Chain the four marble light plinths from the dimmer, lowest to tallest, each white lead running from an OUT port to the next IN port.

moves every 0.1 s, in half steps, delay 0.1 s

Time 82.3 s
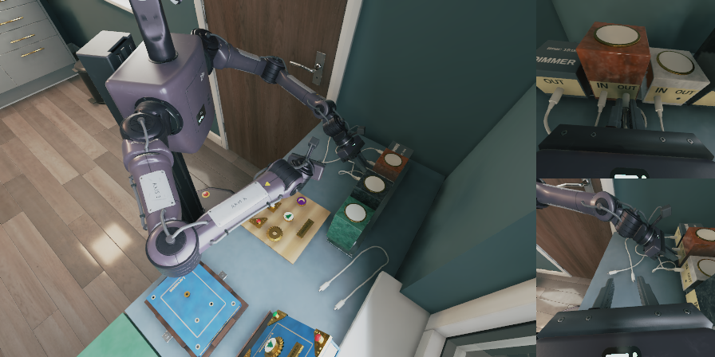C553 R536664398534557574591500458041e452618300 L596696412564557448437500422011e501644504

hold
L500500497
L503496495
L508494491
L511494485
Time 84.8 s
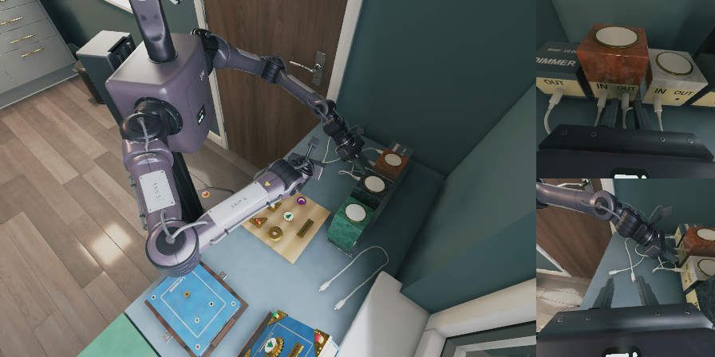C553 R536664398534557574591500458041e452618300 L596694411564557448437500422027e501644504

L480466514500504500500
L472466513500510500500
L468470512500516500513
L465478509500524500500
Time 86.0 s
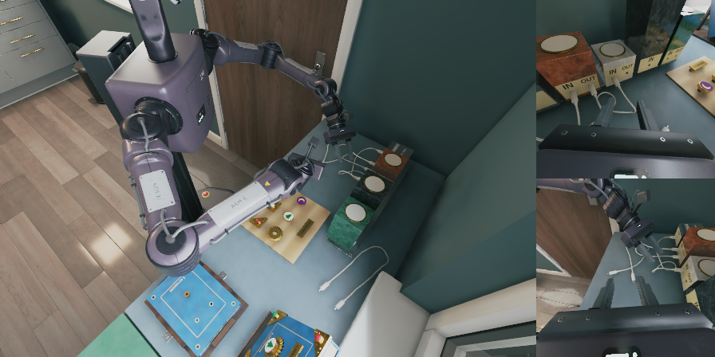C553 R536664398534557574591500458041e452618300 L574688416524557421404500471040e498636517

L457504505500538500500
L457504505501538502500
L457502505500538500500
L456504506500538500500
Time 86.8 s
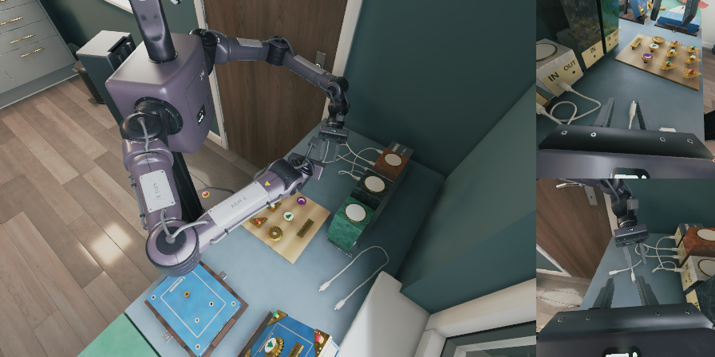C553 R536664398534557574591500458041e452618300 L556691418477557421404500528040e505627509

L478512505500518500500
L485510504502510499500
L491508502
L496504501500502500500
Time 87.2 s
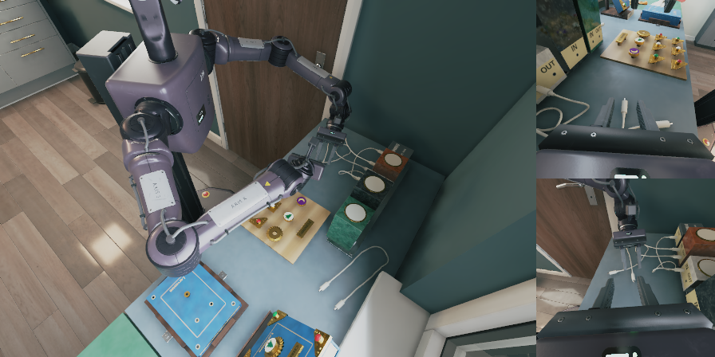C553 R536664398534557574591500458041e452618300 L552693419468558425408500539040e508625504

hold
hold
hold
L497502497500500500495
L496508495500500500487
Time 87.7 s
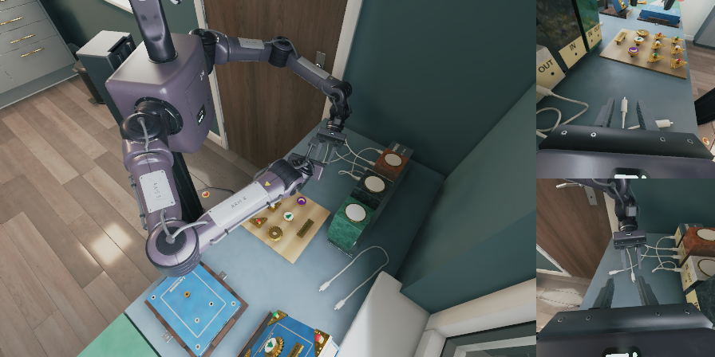C553 R536664398534557574591500458041e452618300 L552694419467557425408500540040e508625503

L495518494
L495522491
L495522491e502502487
L495520494e502500490
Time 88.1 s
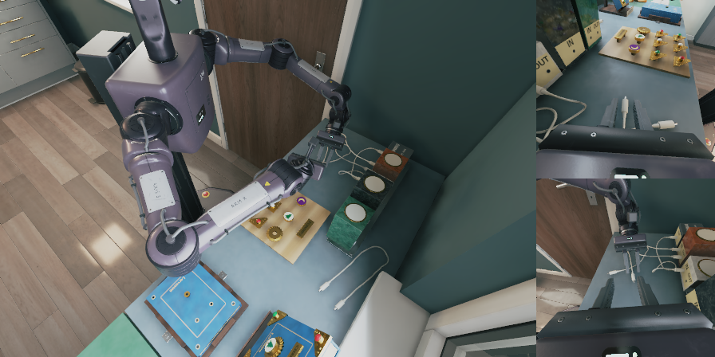C553 R536664398534557574591500458041e452618300 L552697417467557425408500540027e509627501

L496512498e499500490
L497508500
hold
hold
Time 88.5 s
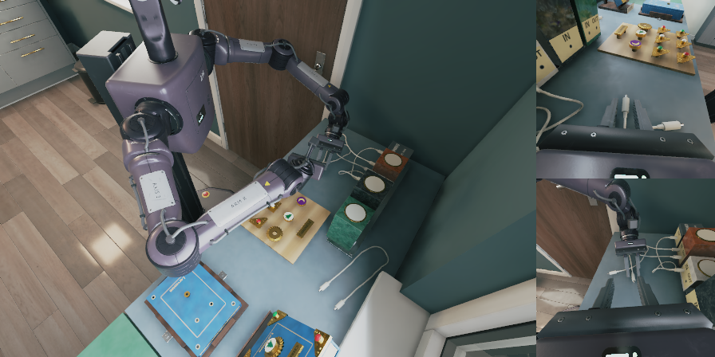C553 R536664398534557574591500458041e452618300 L552701416467557425408500540027e509626500

L497498500499498498473
hold
L497498503500500500500
hold
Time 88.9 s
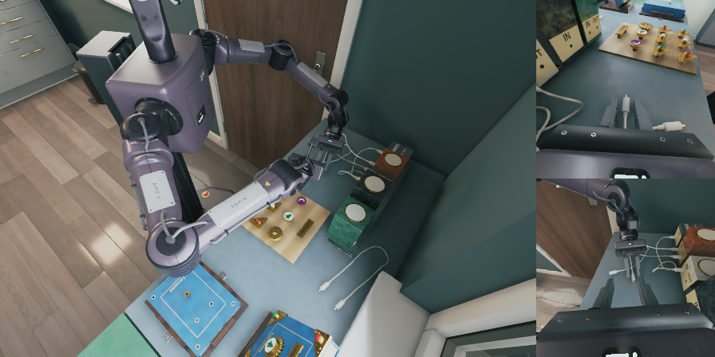C553 R536664398534557574591500458041e452618300 L552701416468557424408500539027e509627501

hold
hold
hold
R496494501 L497492500
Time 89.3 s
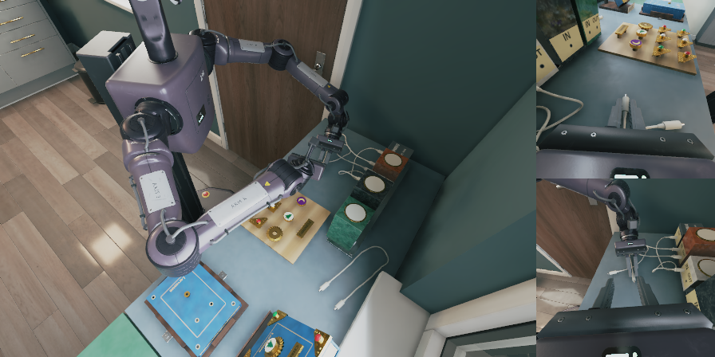C553 R536664398534557574591500458041e452618300 L552701416468557425408500539011e509627501

R491490502 L497482500
R487482503 L498472501500498500500
R484476506500498500500 L497464500500496500500
R484474506 L500456497500490500500
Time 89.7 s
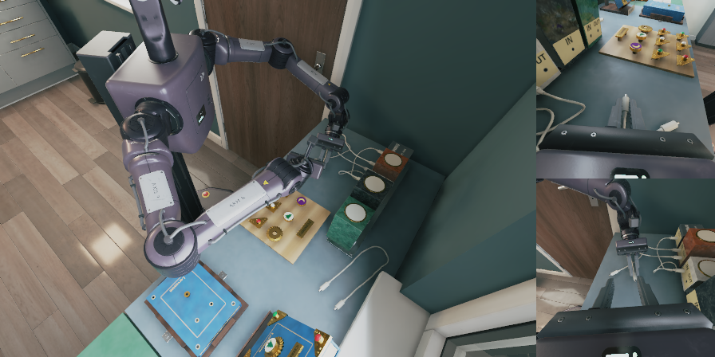C553 R535662398534557574591500458041e451617299 L552698416468557424408500539011e508625503

R484476506 L505454493500484500500
R485480504 L508460491498478501500
R490486503 L509464489497472500500
L512468487499466498500
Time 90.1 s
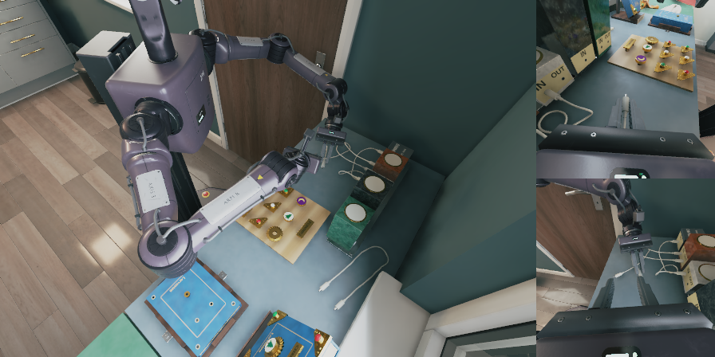C553 R532658399534557575591500459041e450616298 L553689415477557421404500528011e506625510

L517472486499464498500
L518476484497464500500
L519482482498462501500
L519486479500462500500
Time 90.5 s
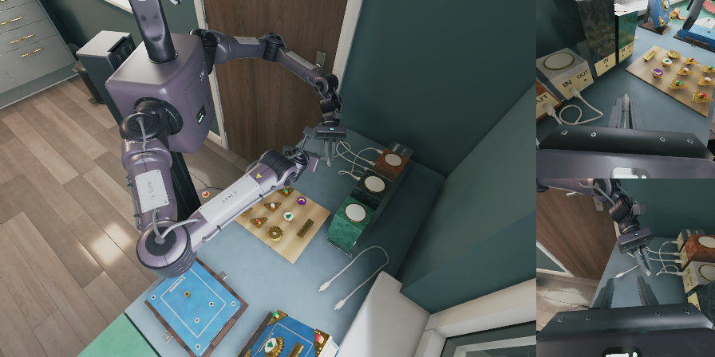C553 R532657399534557575591500459041e450615298 L557683412499557418400500501011e500628518

L522488479499464498500
L522492479499464498500
L523496478499464498500
L523498478499464498500
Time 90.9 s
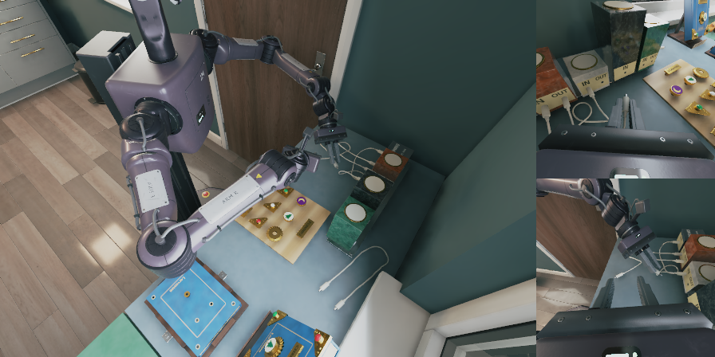C553 R532657399534557575591500459041e450615298 L562681407522556420404500473011e498632520

L522500479500464500500
L520502480500464500500
R497498500 L520506480499464498500
L521510482499464498500
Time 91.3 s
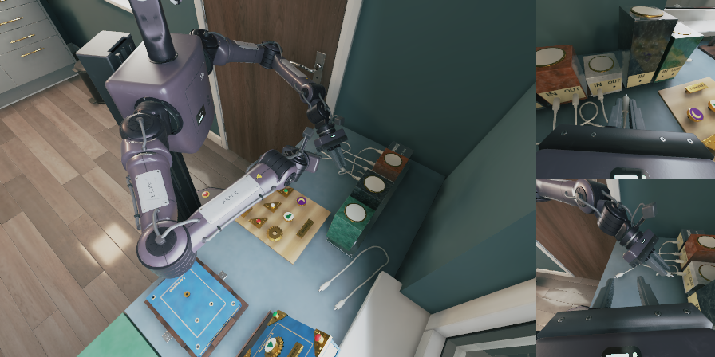C553 R532657399534557575591500459041e450615298 L568681402543556429415500448011e499636516

L520512483499466498500
L518516484500470500500
L518522487500476500500
L518526487499484498500
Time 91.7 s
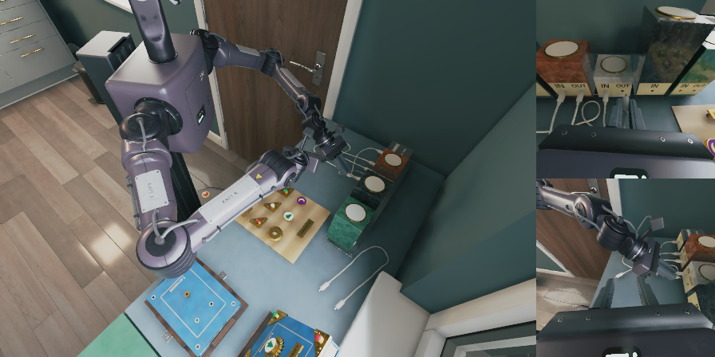C553 R532657399534557575591500459041e450615298 L572684398560555442431500428011e500641509

L515528487499490498500
L512526490
L509522492
L506516495
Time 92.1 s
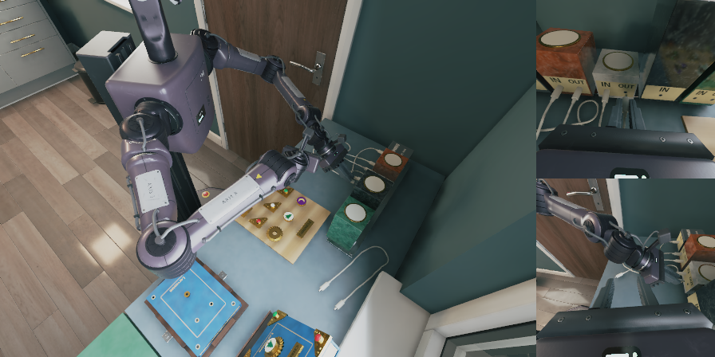C553 R532657399534557575591500459041e450615298 L576691395565555447437500422011e501644503

L503510497
hold
hold
hold
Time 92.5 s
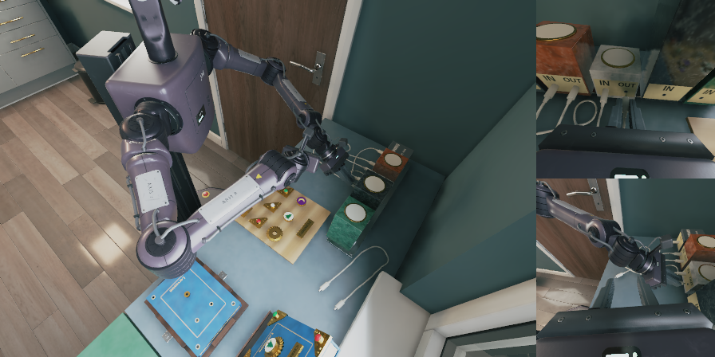C553 R532657399534557575591500459041e450615298 L578693394565555447437500422011e501645502

L503500500503500500500
L506502498
L508500494
L508500491
L509498492
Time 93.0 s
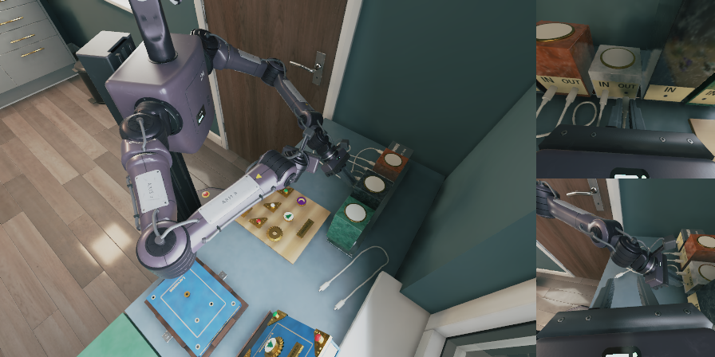C553 R532657399534557575591500459041e450615298 L579694393565556448437500422011e502645500

L511496491
L515492487
L515492484
L519490482
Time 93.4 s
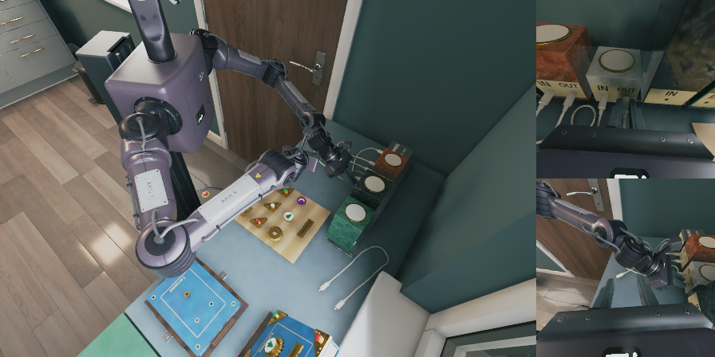C553 R531657399534557575591500459041e450615298 L581694392564557448437501422011e503644497

L515490484
hold
hold
L505494496
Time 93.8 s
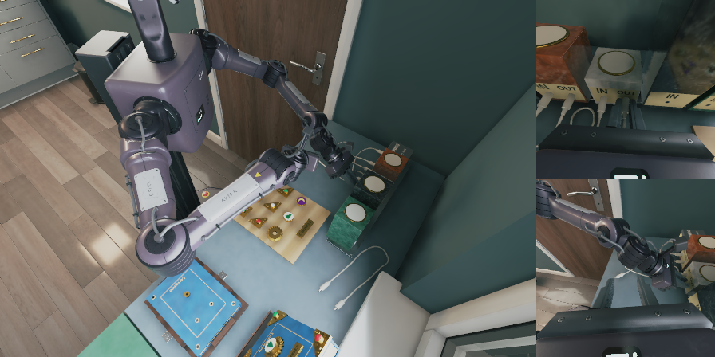C553 R531657400534557575591500459041e450615299 L582694391564558449437501422012e504644495

L495498504
L494498505
hold
L494498502
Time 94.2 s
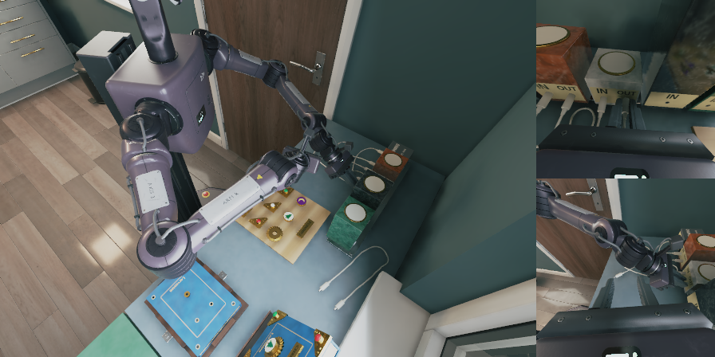C553 R532657398534557575591501459041e450615298 L582694391565556448437501422011e503644497

hold
L494498502500500500516
hold
hold
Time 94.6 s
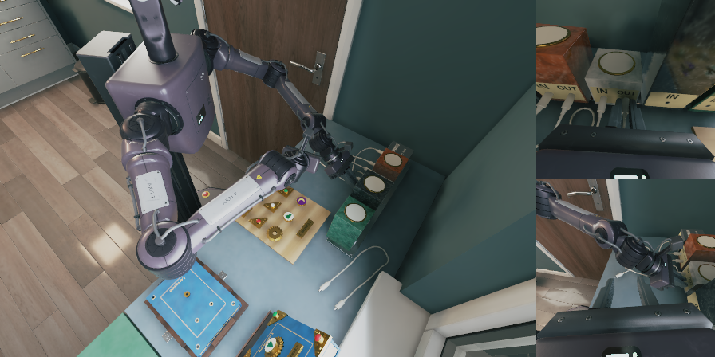C553 R532657399534557575591500459041e450615298 L582694391565555448437501422011e503645497

hold
hold
hold
L500498503
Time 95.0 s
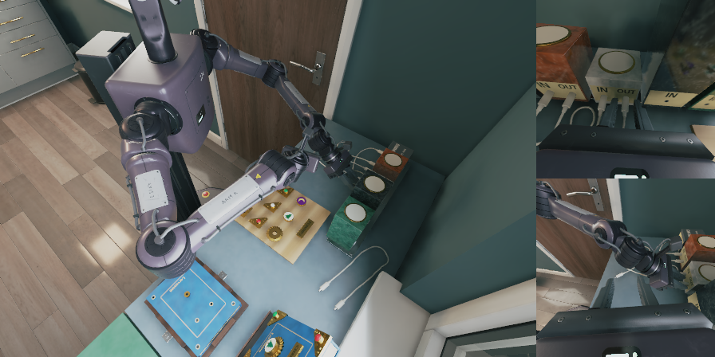C553 R531657399534557575591500459041e450615298 L581694391565556448437501422027e503645497

R500502506500504500500 L495492504
R499506511500508500500 L492484506
R499512517500514500500 L489472515
R499520524500520500500 L487462524
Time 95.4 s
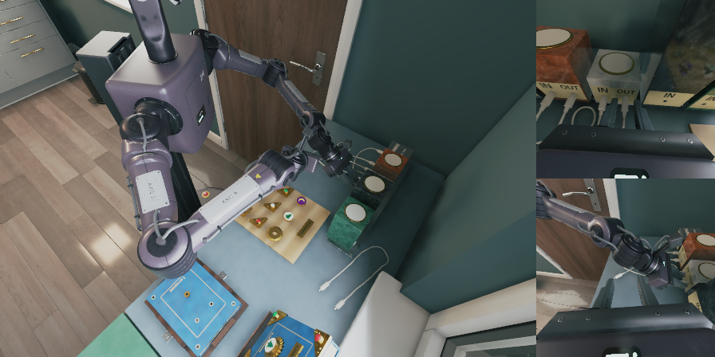C553 R532658400537557573589501455041e450616299 L580692392565556448437501422027e503644498

R500528531500526500500 L484458540
R501534536500532500500 L485458557498500501513
R504534539499536498500 L491462576
R502534540499538498500 L497468589500500500500
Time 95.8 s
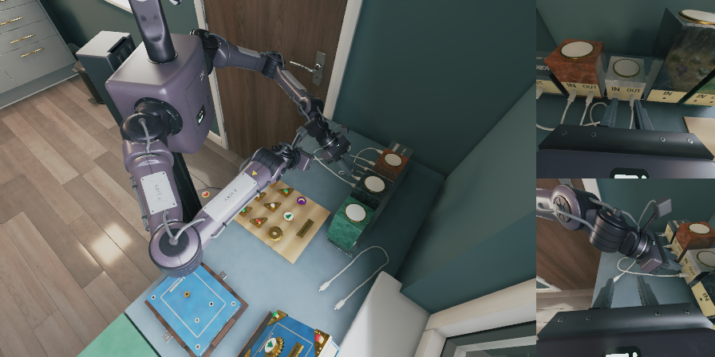C553 R533665407551557564577501437041e453620300 L577683402565556448437500422027e501641508

R500538540500538500500 L499474598
R500538537500536500500e549532539 L500478599
R501536536500536500500e553534547 L500482587
R501538536500538500500e555540556 L500486568
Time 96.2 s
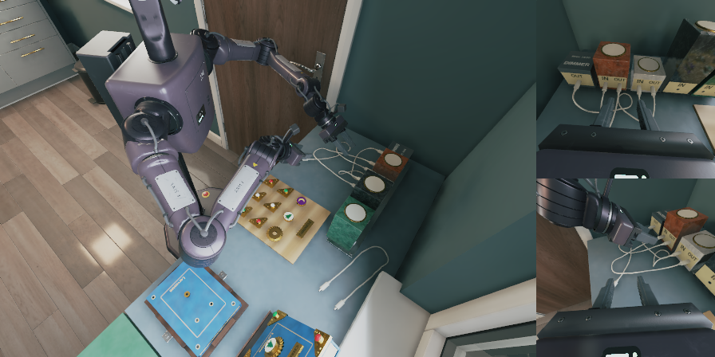C553 R533673415567558547557501418041e462627307 L578678423565555448438500422040e494635524

R500538534499538498500e552546564 L500490547
R502536533499538498500 L501492528
R499538533500538500500 L498496513
R497536531500536500500
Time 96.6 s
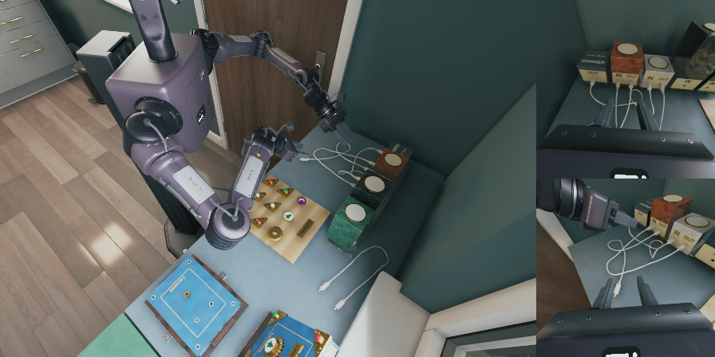C553 R534682423578558526531501405041e473637321 L578676433565556448437500422040e489632531

R496536529499532498500
R497536524499528498500
R497530518500522500500
R498524513500516500500
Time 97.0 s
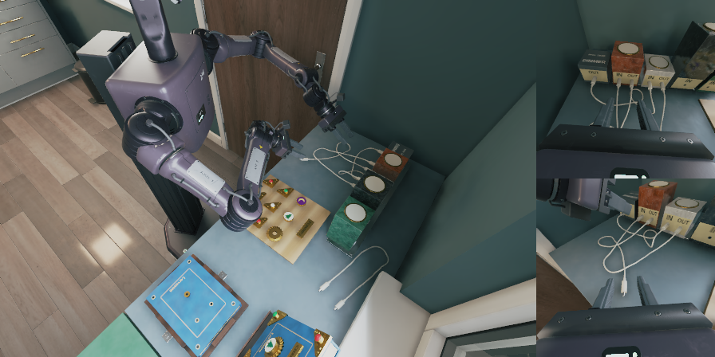C553 R534690430581558507508500400041e480646337 L578676433565556448437500422040e488632531

R497516505
R497510500502504499500
R499504498
R497500500500500500500
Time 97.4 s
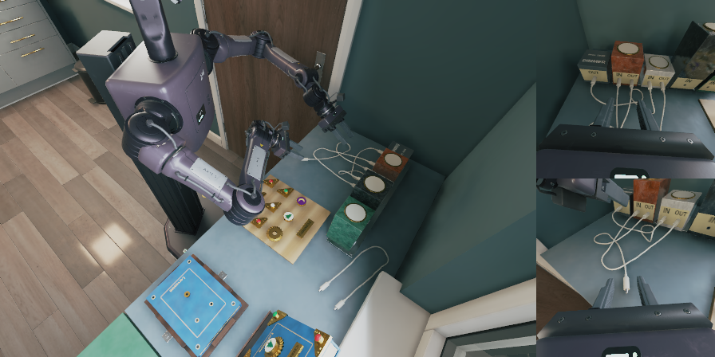C553 R534694431582557502502500400041e481647342 L578676433565556448437500422040e488632531

R497498500
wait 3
L499498498
R497498497 L499498496
L499498496
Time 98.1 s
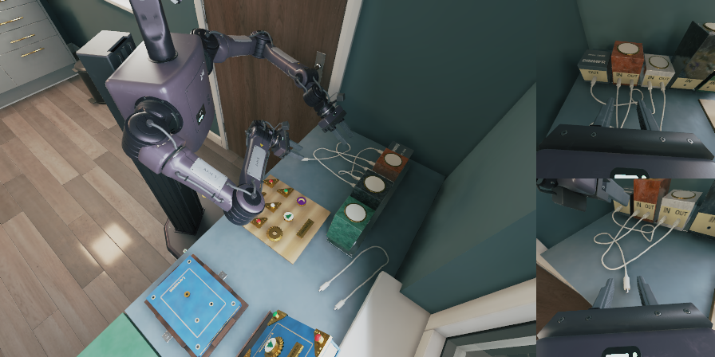C553 R533694431582557502502500400041e481647342 L578676433565556448437500422040e488632531

hold
hold
R502504499500500500495
R506510498500500500486
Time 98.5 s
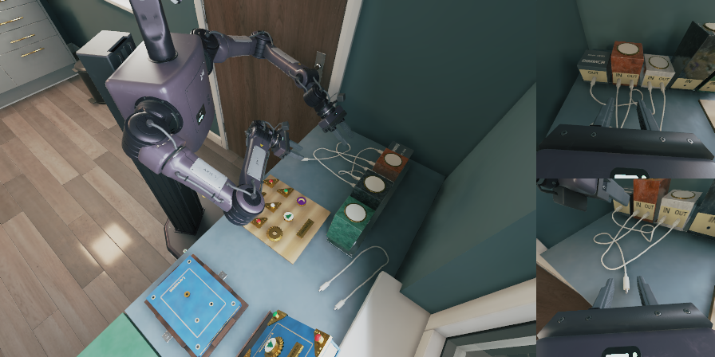C553 R533694431582557502502500400041e481647342 L578676432565556448437500422040e489632531

R509516498
R509522498
R509522498
R506520498
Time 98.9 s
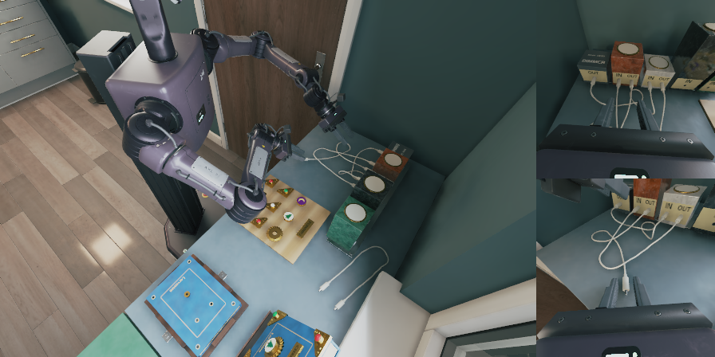C553 R536698431582557502502500400027e482646343 L578676432565556448437500422040e489632531

R502514499
R499508498
R499504498
hold
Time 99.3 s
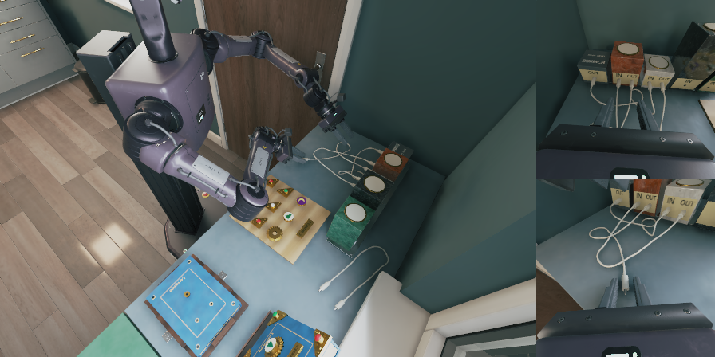C553 R537701431582557502502500400027e484645344 L578676432565556448437500422040e489632531

hold
R497498500500500500474
hold
hold
hold
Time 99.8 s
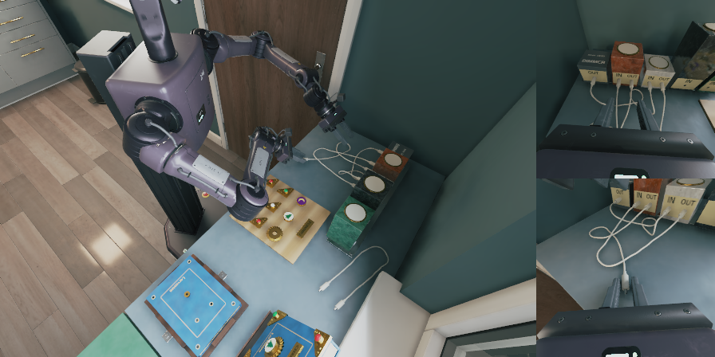C553 R537701431582558502502500400014e484645344 L578676432565556448437500422040e489632531

hold
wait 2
R497492497 L493498498500504500500
R497484497 L489498496500508500500
R499472498 L482496494500516500500
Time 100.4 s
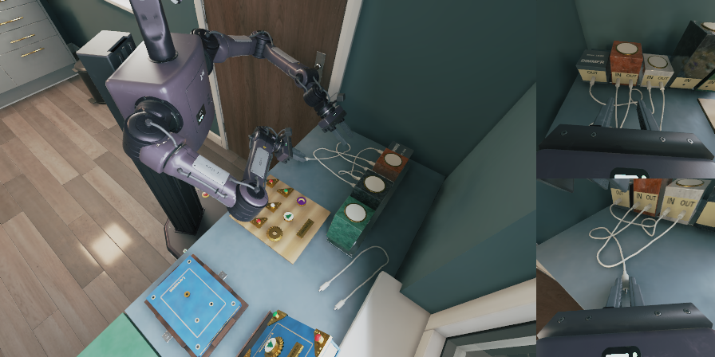C553 R537700431582558502502500400012e483645344 L577676432564556447436500423040e488632531

R499462498500496500500 L475496492500522500500
R497456497502490499500 L468496493500530500500
R498454494502486499500 L461496491503536500500
R498456491500478500500 L460496490503538500500
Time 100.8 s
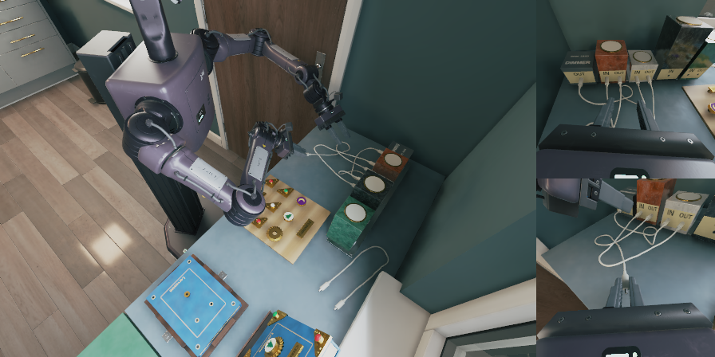C553 R536692431582557506507500400012e482646341 L572676431552556436422500437040e487630533

R497462490500472500500 L460496490500538500500
R497466487500468500500e489462447 L458496491500538500500
R496472485500464500500e484454440 L457496492500538500500
R494478481500464500500 L458496494500538500500
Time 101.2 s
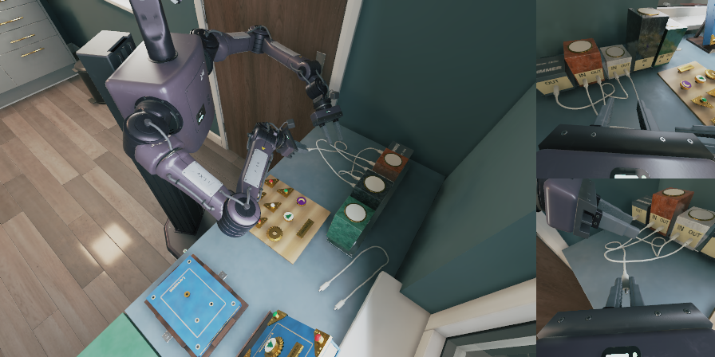C553 R536684428578558524529500404012e479640330 L563675429531556424407501462040e486628534

R493482477502464499500 L457496492500538500500
R492488475502464499500 L457496492501538502500
R492492472500464500500 L458496494501538502500
R491494471500464500500 L458496494500538500500
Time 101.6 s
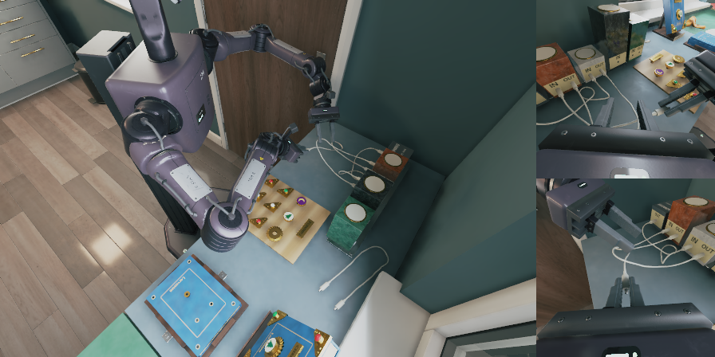C553 R535681424569557544554500416012e473630317 L554675428508557418400500490040e488626533

R490496469500464500500 L456498495502540499500
R488496471500464500500 L458496497502538499500
R489496472500464500500 L458496497501536502500
R489492472501466502500 L459496492501534502500
